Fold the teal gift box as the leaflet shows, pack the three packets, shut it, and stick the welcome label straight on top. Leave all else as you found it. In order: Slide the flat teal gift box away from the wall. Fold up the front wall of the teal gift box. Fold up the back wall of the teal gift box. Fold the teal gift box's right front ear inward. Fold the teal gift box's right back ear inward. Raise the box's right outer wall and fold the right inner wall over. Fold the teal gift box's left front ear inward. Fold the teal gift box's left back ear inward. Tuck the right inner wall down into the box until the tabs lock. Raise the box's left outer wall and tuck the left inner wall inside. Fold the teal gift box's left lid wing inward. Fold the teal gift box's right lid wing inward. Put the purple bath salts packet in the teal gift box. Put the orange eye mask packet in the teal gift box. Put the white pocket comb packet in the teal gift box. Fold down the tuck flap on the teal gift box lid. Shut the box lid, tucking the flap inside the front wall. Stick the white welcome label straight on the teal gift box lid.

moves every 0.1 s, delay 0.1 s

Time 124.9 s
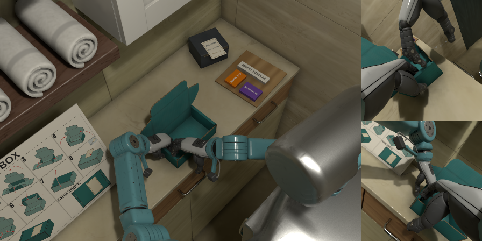C557 R491771384476597497424484562077t515501624i521593625m504593625e587758385 L471782395502600502430503429003t515453622i521435624m504434622e467734311

R504518503i499498501
R503519503
R502520503
Ri497495501
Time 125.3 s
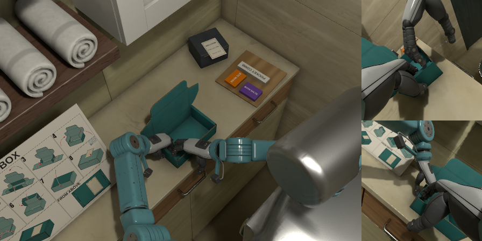C557 R492773384472596498424480562079t515501624i523596625m504593625e591758385 L471782395502600502430503429003t515453622i520435624m504434622e467734311

R501519504i497494502 Lt504475487m501513493
R501519504i496493502
Ri496493502
Ri496492501
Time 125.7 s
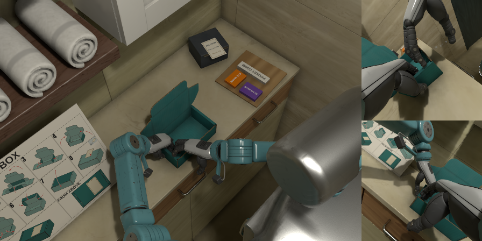C557 R492773384471596498424478561078t515501624i523596625m504593625e592759385 L471782395502600502430503429003t515453622i520435624m505434622e467734311

Ri496491501
hold
R500511503i496491501 L500504500t502487494i500510497m500507497
R498498502i495490500e484495507 L500501500t500499500i500501500m500501500
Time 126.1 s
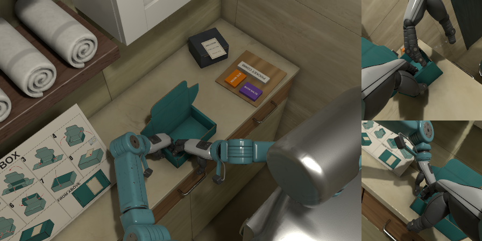C557 R492773384471596499424478561078t515501624i522595626m504593625e592759385 L471782395502600502430503429003t515453622i520435624m505434622e467734311

R502487507e486492515 L500500500t500501500i500499500m500499500
R514481514i497491500e500492519 L500499500t500501500i500499500m500499500
R518483519500496497500i502502500e509492521 L501497500t500501500i500498500m500498500
R510492520502490496500i503506500 L501495500t500502500i500498500m500498500
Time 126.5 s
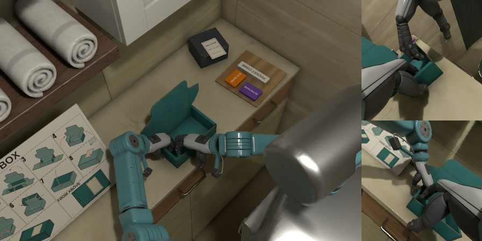C557 R494768387476597497424484562073t515501624i518585626m504593625e589757390 L471782395502600502430503429007t515455623i521433625m505433623e467734311

R500498520503485495500i503507500 L499491500t500516500i500490500m500490501
R497500520503484495500 L499486500t500527501i500485501m500484502
R498499520503484496500 L499481499502500499500t500529501i500481501m499480502
R499499520503484496500 L498477498504499496500t500526501i500481500m499479501
